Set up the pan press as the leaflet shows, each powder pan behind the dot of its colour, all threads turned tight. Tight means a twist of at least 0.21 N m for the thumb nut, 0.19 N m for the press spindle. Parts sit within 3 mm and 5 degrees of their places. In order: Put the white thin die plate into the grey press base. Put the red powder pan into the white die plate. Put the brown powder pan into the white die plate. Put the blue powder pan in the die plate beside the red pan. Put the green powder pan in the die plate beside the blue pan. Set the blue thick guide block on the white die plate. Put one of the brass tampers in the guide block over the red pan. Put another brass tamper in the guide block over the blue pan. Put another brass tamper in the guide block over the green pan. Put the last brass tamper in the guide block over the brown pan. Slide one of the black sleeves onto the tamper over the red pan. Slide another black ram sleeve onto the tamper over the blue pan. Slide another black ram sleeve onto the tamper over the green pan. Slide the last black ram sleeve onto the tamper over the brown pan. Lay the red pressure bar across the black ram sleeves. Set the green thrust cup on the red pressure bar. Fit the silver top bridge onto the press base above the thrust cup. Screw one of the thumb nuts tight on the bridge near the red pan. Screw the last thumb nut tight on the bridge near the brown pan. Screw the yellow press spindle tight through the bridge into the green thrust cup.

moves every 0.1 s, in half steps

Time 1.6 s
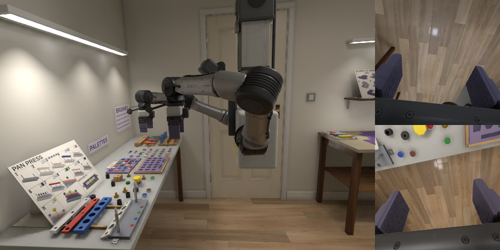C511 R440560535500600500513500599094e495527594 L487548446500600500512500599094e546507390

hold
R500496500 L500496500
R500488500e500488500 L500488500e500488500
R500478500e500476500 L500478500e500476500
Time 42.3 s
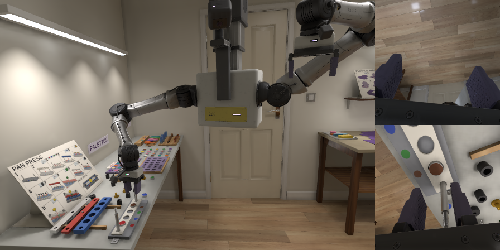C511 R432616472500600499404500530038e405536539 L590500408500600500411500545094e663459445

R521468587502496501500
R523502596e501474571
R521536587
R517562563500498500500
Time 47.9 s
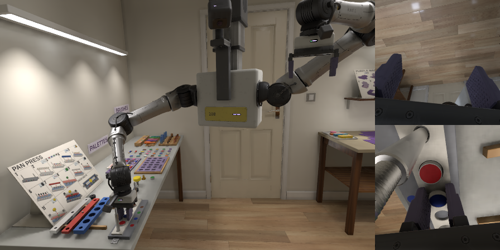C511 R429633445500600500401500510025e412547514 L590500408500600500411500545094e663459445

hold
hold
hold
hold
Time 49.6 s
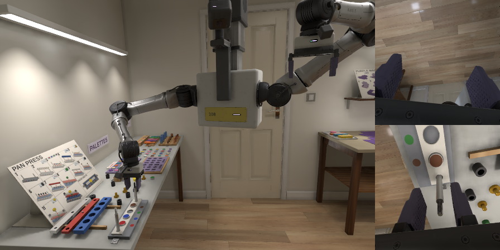C511 R432614475500600499400500510038e404534542 L590500408500600500411500545094e663459445

R512492603
R510496603
R510500605
R512502605
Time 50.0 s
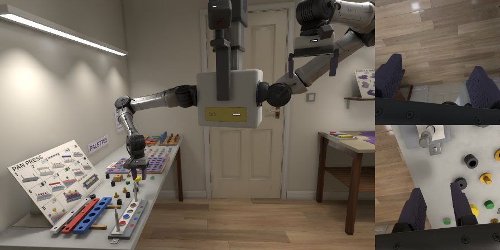C511 R434613497500600499400500510038e406528561 L590500408500600500411500545094e663459445

R512504603
R513504601
R512508603
R510512603
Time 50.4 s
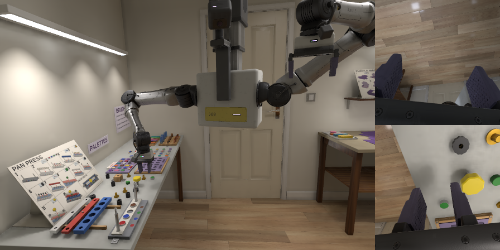C511 R437615519500600499400500510038e411520578 L590500408500600500411500545094e663459445

R511518601
R511524601
R511536593e521480537
R508548581
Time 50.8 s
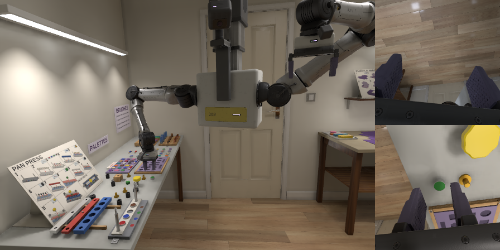C511 R439621539500600500400500510038e417513588 L590500408500600500411500545094e663459445

R507554556
R504552530
R502540509
hold
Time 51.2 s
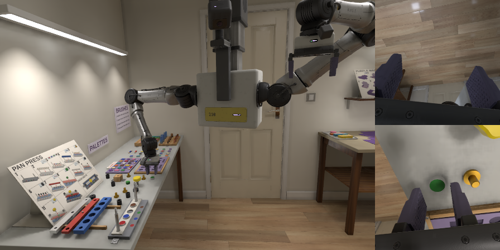C511 R440630545500600500400500510038e415517586 L590500408500600500411500545094e663459445

hold
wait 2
R500500500
R500502500
R500514500
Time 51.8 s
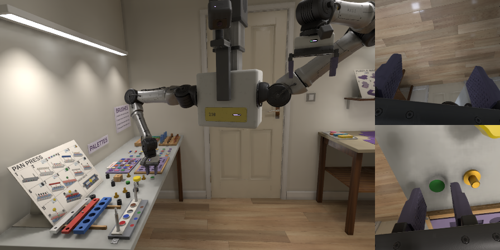C511 R440630545500600500400500510038e415517586 L590500408500600500411500545094e663459445

R502526501
R502530501
R499526502
R500516500
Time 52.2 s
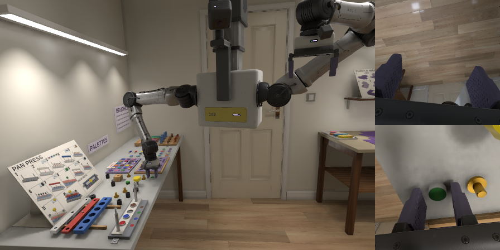C511 R440636545500600500400500510038e413521582 L590500408500600500411500545094e663459445

hold
R500500500
hold
R500500500500500500484
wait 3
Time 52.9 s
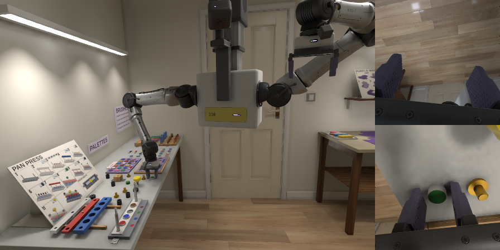C511 R440637545500600500400500510038e413522581 L590500408500600500411500545094e663459445

hold
hold
R500496500
R499478496
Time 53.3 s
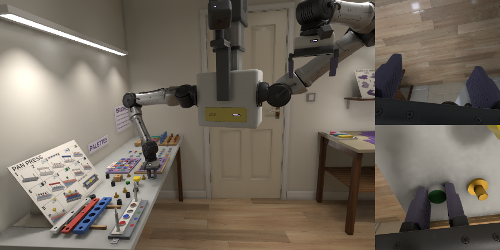C511 R440637545500600500400500510025e413522581 L590500408500600500411500545094e663459445

R498456487
R494440461
R492432433
R492436412
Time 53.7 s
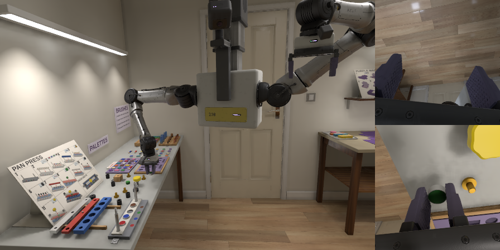C511 R439625537500600500400500510025e415517585 L590500408500600500411500545094e663459445

R489444407
R489452401
R488454397
R488458395
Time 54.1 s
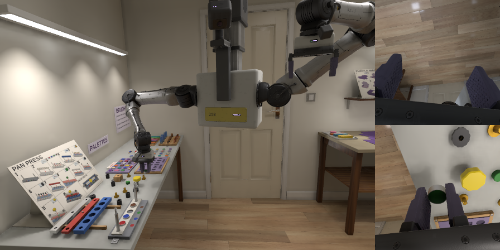C511 R437614517500600500400500510025e412520579 L590500408500600500411500545094e663459445

R488462395
R488464395e474522422
R489466393
R485472392
